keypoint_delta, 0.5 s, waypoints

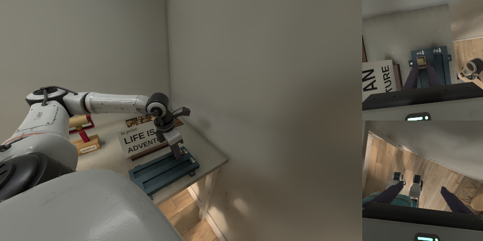R 272 230 -76, 0 100 0, 70 0 -71, 128. L -21 419 363, 19 98 11, 52 0 -86, 27. Base. Head 45 34. Camera 456, 0 56 83, 100 0 0

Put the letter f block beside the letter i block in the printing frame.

L500487500508500487492500513 B500500500 E499500
